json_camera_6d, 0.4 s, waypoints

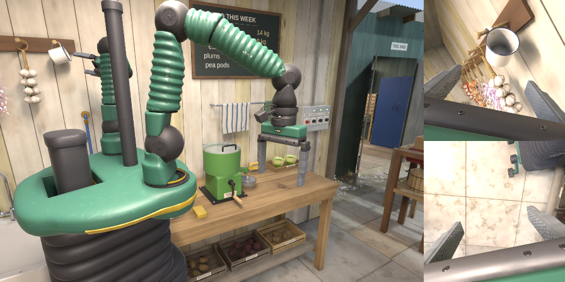R 192 95 602, 2 97 24, -67 -17 72, 110. L -723 -432 1185, -97 -22 9, -3 49 87, 110. Base. Camera 1643, -2 -97 -25
{"right": {"position": [0.192, 0.095, 0.602], "rotation": [-0.741, 0.176, -0.648, -0.672, -0.170, 0.721], "gripper": 0.110}, "left": {"position": [-0.723, -0.432, 1.185], "rotation": [0.233, -0.847, 0.479, -0.030, 0.486, 0.874], "gripper": 0.110}, "base": [0.000, 0.000, 0.000]}

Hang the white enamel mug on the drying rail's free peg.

{"right": {"position": [0.192, 0.095, 0.601], "rotation": [-0.741, 0.177, -0.648, -0.672, -0.169, 0.721], "gripper": 0.110}, "left": {"position": [-0.724, -0.432, 1.186], "rotation": [0.233, -0.847, 0.478, -0.030, 0.486, 0.874], "gripper": 0.110}, "base": [0.000, 0.000, -0.001]}
